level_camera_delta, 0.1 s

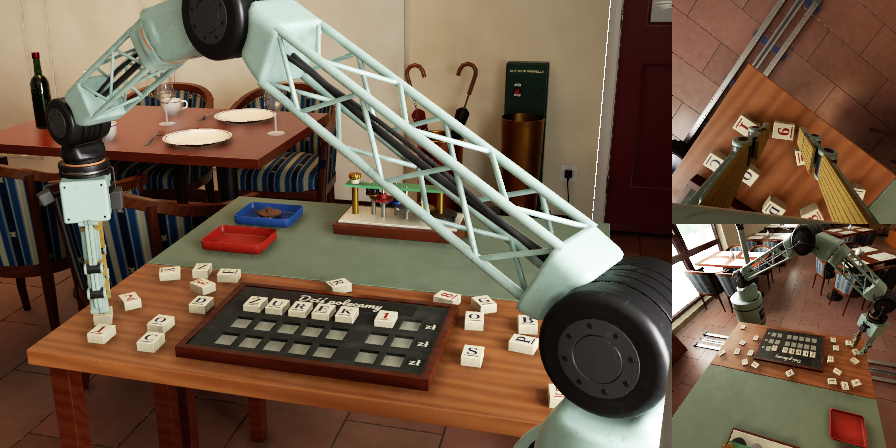R -464 635 1448, -1 100 1, -20 -1 98, 56. Base. Camera 690, -1 33 94, 100 2 0

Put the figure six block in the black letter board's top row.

R501502500
